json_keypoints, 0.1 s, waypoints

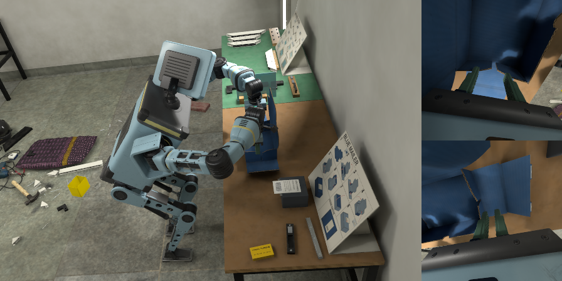R 548 -149 108, 0 0 -100, 2 -100 0, 14. L 564 120 84, 1 -2 -100, -100 0 -1, 54. Base. Camera 488 -1554 1326, -9 78 -63, 99 1 -12
{"right": {"points": [548.5, -149.4, 227.8, 547.8, -132.0, 107.9, 548.6, -166.0, 107.8]}, "left": {"points": [563.0, 122.7, 203.8, 526.9, 120.1, 83.5, 600.6, 120.2, 84.0]}, "base": [0.0, 0.0, 0.000]}

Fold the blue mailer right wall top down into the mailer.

{"right": {"points": [560.9, -238.3, 224.7, 560.8, -228.7, 104.7, 561.3, -248.7, 104.8]}, "left": {"points": [562.1, 122.6, 191.2, 524.4, 121.7, 71.2, 600.0, 121.0, 71.3]}}
